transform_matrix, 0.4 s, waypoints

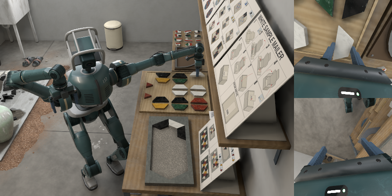R 320 -266 1161, 0 0 -100, 0 100 0, 110. L 206 780 894, 0 0 -100, -76 65 0, 48. Base. Camera 1554 -581 2130, -66 44 -61, 57 82 -3
right matrix: -1.000 0.000 0.000 0.320 0.000 1.000 0.000 -0.266 0.000 0.000 -1.000 1.161; gripper: 0.110
left matrix: -0.652 -0.758 0.005 0.206 -0.758 0.652 0.001 0.780 -0.004 -0.003 -1.000 0.894; gripper: 0.048
base: 0.000 0.000 0.000

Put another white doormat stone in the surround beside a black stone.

right matrix: -1.000 0.000 0.000 0.320 0.000 1.000 0.001 -0.266 0.000 0.001 -1.000 1.161
left matrix: -0.852 -0.523 0.005 0.269 -0.523 0.852 0.000 0.655 -0.004 -0.003 -1.000 0.915; gripper: 0.039
